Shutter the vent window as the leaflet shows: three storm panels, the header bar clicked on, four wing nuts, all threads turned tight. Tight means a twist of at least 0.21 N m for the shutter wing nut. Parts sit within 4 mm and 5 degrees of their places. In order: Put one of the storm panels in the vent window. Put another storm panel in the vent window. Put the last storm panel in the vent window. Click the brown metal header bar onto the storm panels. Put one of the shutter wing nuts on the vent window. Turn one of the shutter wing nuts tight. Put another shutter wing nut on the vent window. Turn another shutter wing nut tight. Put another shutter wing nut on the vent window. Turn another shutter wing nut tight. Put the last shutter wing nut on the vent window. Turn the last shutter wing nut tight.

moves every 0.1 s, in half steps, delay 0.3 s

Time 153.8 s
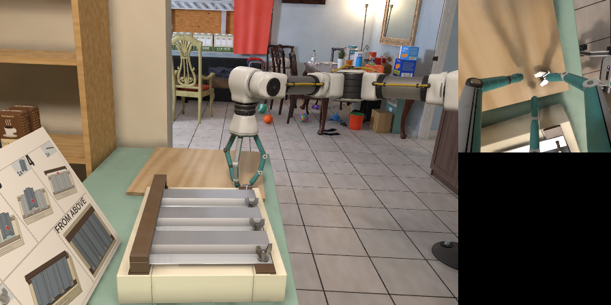C519 R513611511500600500567500426049t500469699i527516699m473516699e597543551

R527510503500488500500t500502500i499499500m502499500
R527506503500456500500t500504499i495497499m505497499
R525504502500422500500t500513497i483490496m517490496e518498516
R525502502500392500500t500501500i499500500m500500501e516494515
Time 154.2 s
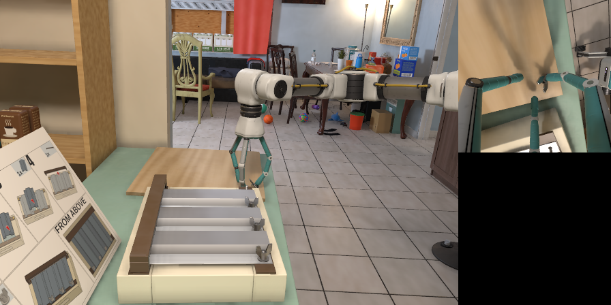C519 R518613512500600500568500427050t500469699i528516700m473516699e600544554

R523500501500378500500t500497501
R522498503500378500500m491505502
R521498501500390500500
R514498500500420500500
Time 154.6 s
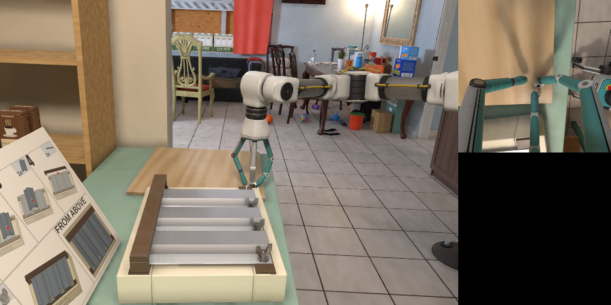C519 R521614513500600500591500458033t500475698i519511698m481511699e603544557

hold
hold
hold
hold
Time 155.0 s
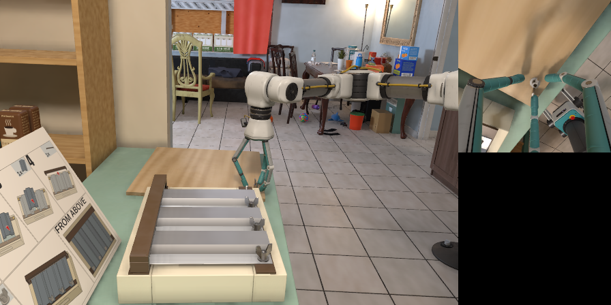C519 R524614513500600500599500511044t500472699i525515699m475514699e604544558

hold
hold
R501498498500498500500
R501498498500496500500
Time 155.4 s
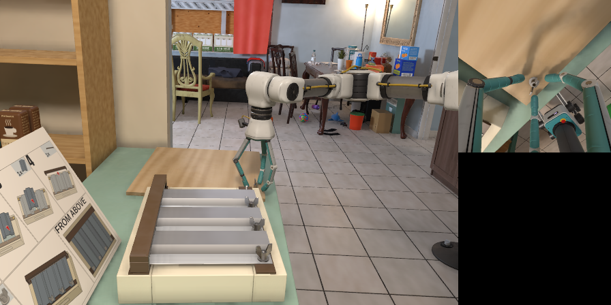C519 R524614513500600500599500516044t500472699i525515699m475514699e605544558

R499498497500494500500t500502500i499499500m502499500
Rt500507500i494496500m507496500
R499498497500496500500t500511500i491494500m510494500
Rt500511500i491494500m510494500
Rt500510500i490494500m509495500
Rt500502499i496498499m504498498
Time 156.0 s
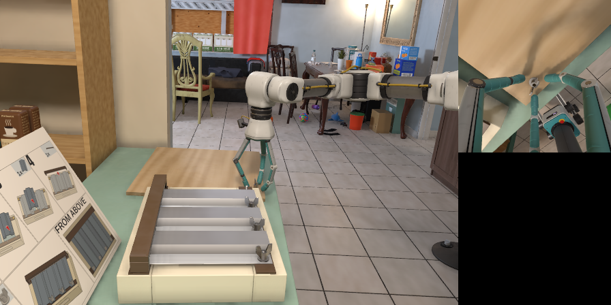C519 R524614513500600500598500518035t500476699i521512699m479512699e604544558

Rt500507498i491495497m510495497
Rt500503500i498499500m502499500
Rt500502500i498499500m502499500
Rt500505498i493495497m506496497
